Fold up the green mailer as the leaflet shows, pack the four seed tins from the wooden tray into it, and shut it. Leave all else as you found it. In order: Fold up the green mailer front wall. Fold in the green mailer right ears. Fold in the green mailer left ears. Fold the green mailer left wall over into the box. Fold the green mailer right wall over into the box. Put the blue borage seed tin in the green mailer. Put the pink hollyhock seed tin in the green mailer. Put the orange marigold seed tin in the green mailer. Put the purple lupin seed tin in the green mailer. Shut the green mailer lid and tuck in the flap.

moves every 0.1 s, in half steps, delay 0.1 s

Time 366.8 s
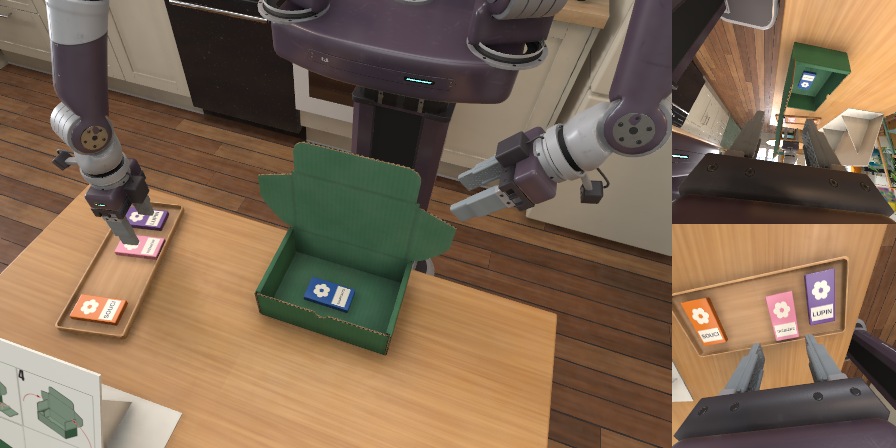C551 R411666380501600500514500599058e435546404 L548622360439576521467500406054e579516379

R485534507
R497514503
R500502502500498502500
hold
hold
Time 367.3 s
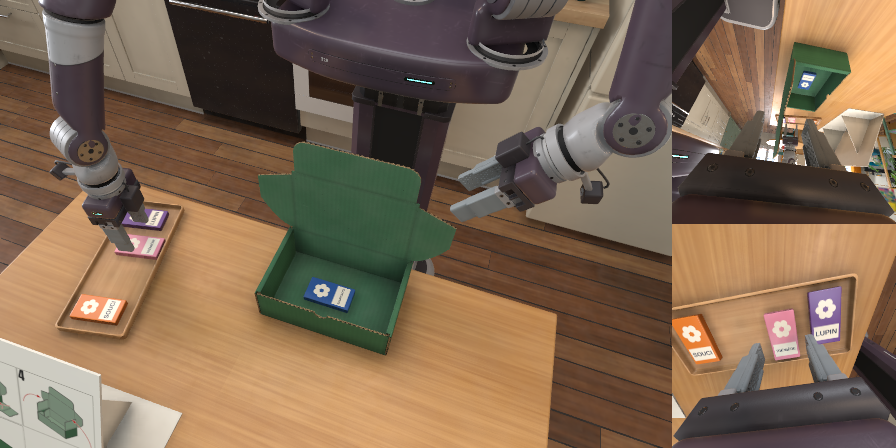C551 R408672381500600500513500599058e431554404 L548622360439576521467500406054e579516379

hold
hold
hold
R504498501
hold
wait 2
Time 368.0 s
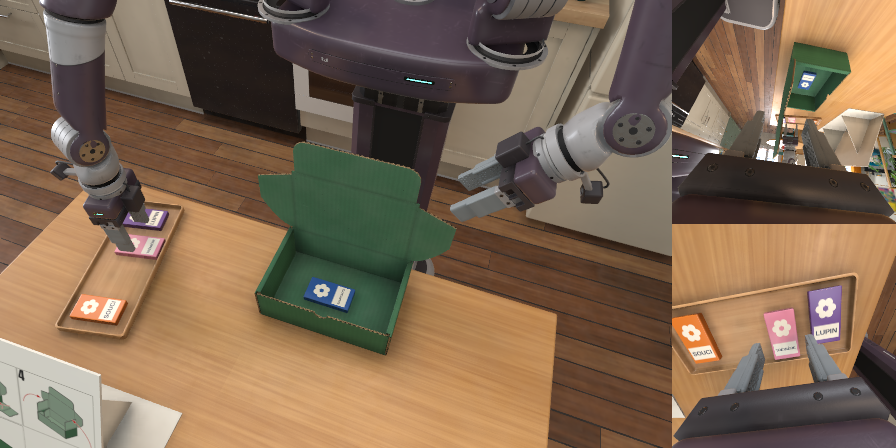C551 R408672381500600500513500599058e432554404 L548622360439576521467500406054e579516379

R502522500500502500500
R504542499
R502542500
R500532500
R500522502
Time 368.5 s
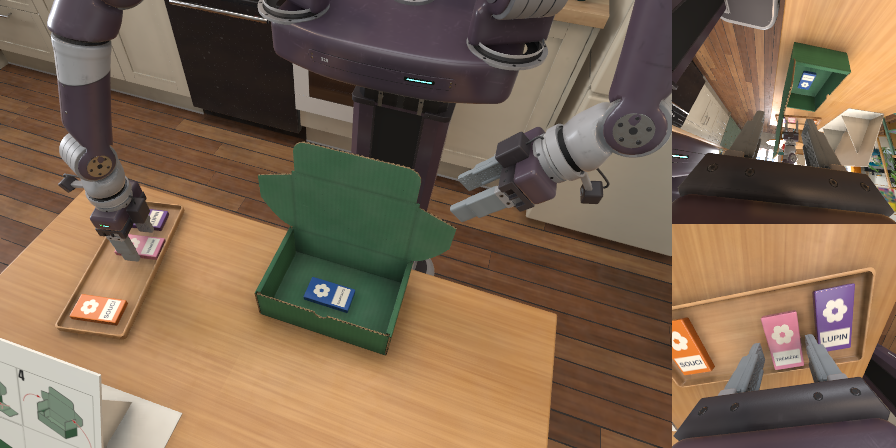C551 R408680380501600501514499599058e431560403 L548622360439576521467500406054e579516379

R502512502
R502504502
hold
hold
R500498502500500500460
R500498502500500500460
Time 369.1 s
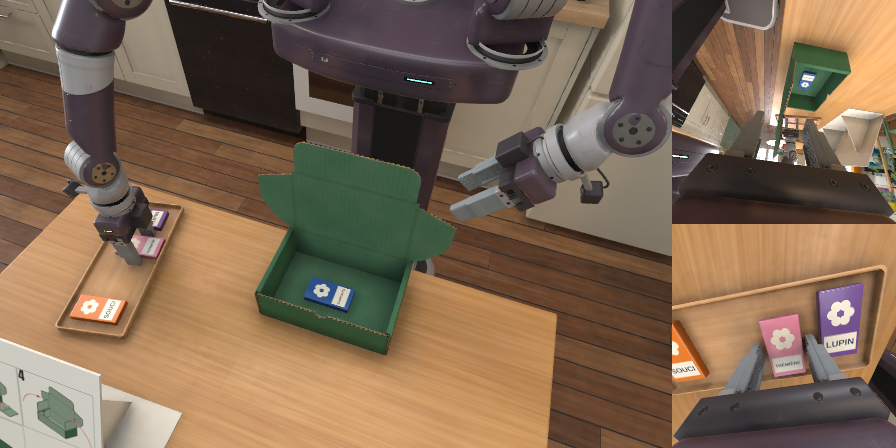C551 R408683381500600500514499599058e431564403 L548622360439576521467500406054e579516379

R500498502500500500460
R502498502498500500490
R502490502498500500490
R500474502500500500490
R519452494500502500500
